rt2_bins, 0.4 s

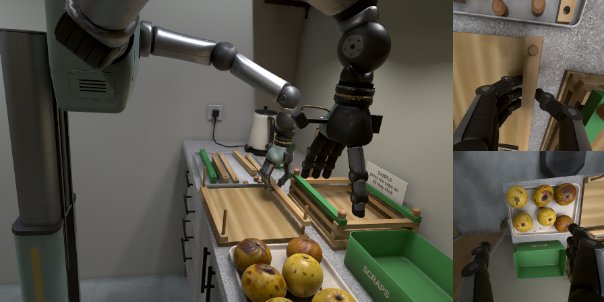R 505 -454 301, 0 0 -100, 0 100 0, 126, tips 0 -75 145, 23 74 147, 0 74 147, -23 74 147. L 606 77 67, -7 -3 -100, 100 6 -8, 16, tips 0 18 144, 23 -16 146, 0 -16 146, -23 -16 146. Base. Camera 198 -934 521, 21 93 -31, 98 -19 8

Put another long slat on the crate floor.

0 128 128 128 128 128 128 0 128 128 128 128 128 128 128 128 128 128 128 128 128 128 105 128 128 128 252 128 128 128 128 128 128 128 128 128 128 128 128 128 128 128
